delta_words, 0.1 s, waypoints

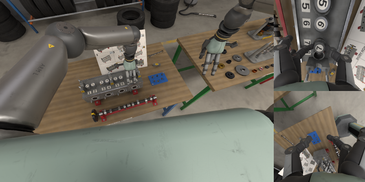R 379 470 427, 0 100 -1, -4 -1 -100, 42, tips 0 -31 145, 23 103 129, 0 29 147, -23 102 129. L -61 633 446, -10 99 -6, -29 3 96, 27, tips 0 23 144, 23 -78 145, 0 -22 146, -23 -78 144. Base. Camera 784, 0 90 44, 100 0 0

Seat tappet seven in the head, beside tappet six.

R right 0 tipaway 0 open 1t500499500i500500500m500500500r500500500 L right 1 down 4 tipleft 1 close 15t500490496i500500500m500515496r500499500 B500500500
